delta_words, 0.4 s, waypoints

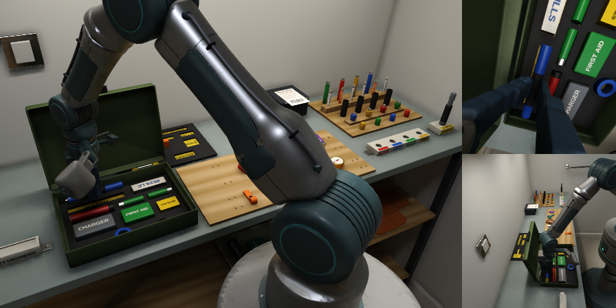R -328 659 757, 0 100 3, 47 3 -88, 14. Base. Camera 1572, 1 57 82, 100 -2 0

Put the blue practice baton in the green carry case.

R down 24 away 2 tipaway 0 close 5 B500500500
